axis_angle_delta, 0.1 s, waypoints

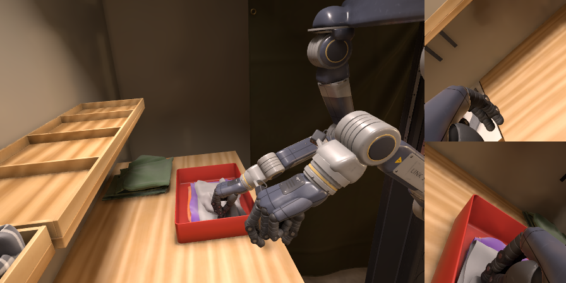R 449 -156 54, 27 -6 -96, 94 -22 27, 0, tips 14 44 125, 24 46 124, 6 52 126, -10 43 56, -22 42 51. L 394 208 253, 11 -1 -99, -99 11 -11, 32, tips 15 -23 124, 24 -70 125, 6 -70 125, -10 -41 66, -21 -39 59. Base. Camera 529 587 596, -8 -93 -35, -99 11 -6

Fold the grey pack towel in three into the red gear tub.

right position: -0.9 -0.4 -0.6; rotation: 0.24 0.97 0.00 2.7; thumb: 0.7 4.5 -2.8; index: -0.8 -1.8 -1.1; middle: -0.3 -2.4 -1.6; ring: 0.0 0.0 0.0; little: 0.1 -0.1 0.1
left position: 0.0 0.1 0.0; rotation: 0.14 0.98 0.11 0.4; gripper: 3.3; thumb: 0.0 0.1 0.0; middle: 0.0 0.1 0.0; ring: 0.0 0.0 0.0; little: 0.0 0.0 0.0
